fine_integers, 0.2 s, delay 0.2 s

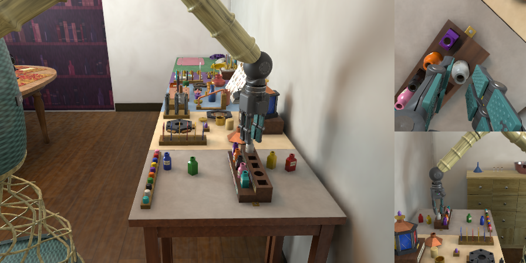R 877 -139 107, -2 0 -100, 100 8 -1, 29. Camera 431 -911 494, 29 87 -39, 95 -32 0
87745,-13910,10712,-21232,-22966,114,2907

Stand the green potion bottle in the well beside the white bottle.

85671,-13942,13301,-20383,-23733,101,2907
